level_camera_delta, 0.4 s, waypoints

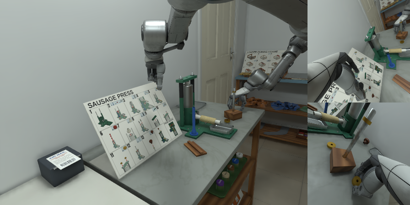R 484 445 1160, 0 100 0, -96 0 27, 26, tips 15 27 134, 26 70 136, 7 68 136, -11 43 71. L 10 179 769, 0 100 0, 9 0 -100, 19, tips 16 -26 122, 17 -75 124, 7 -47 80, -11 -44 71. Base. Camera 1202, -2 30 96, 100 7 0

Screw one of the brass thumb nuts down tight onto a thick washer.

R500496500500500500482t501513497i499491497m499496497r500500495 L500500500500500500501t500500500i500501500m500500500r500500500 B500500500
